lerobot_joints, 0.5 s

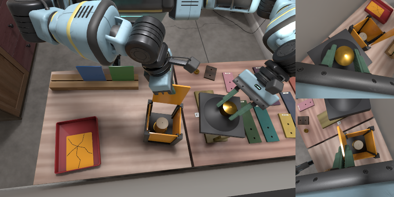R joints 149 1 -90 68 -63 74 -11, 540 129 1033, 8 42 -90, 98 -18 1, 3. L joints -23 121 68 88 129 -62 -35, 610 298 1012, 35 -56 -75, -84 -54 1, 42. Torso joints 289. Base. Camera 765 15 1474, -41 8 -91, 7 100 5
{"right_j1.pos": 148.9, "right_j2.pos": 1.2, "right_j3.pos": -90.4, "right_j4.pos": 68.0, "right_j5.pos": -62.6, "right_j6.pos": 74.1, "right_j7.pos": -11.3, "right_grip.pos": 3, "left_j1.pos": -22.8, "left_j2.pos": 120.6, "left_j3.pos": 68.4, "left_j4.pos": 87.9, "left_j5.pos": 129.0, "left_j6.pos": -62.5, "left_j7.pos": -35.3, "left_grip.pos": 38, "t1.pos": 288.6, "forward.pos": 0.0, "left.pos": 0.0, "turn_left.pos": 0.0}

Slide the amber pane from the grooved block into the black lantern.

{"right_j1.pos": 148.0, "right_j2.pos": 1.8, "right_j3.pos": -90.9, "right_j4.pos": 69.4, "right_j5.pos": -63.4, "right_j6.pos": 72.8, "right_j7.pos": -10.9, "right_grip.pos": 0, "left_j1.pos": -22.7, "left_j2.pos": 120.5, "left_j3.pos": 68.4, "left_j4.pos": 87.9, "left_j5.pos": 129.0, "left_j6.pos": -62.5, "left_j7.pos": -35.2, "left_grip.pos": 29, "t1.pos": 288.7, "forward.pos": 0.0, "left.pos": 0.0, "turn_left.pos": 0.0}
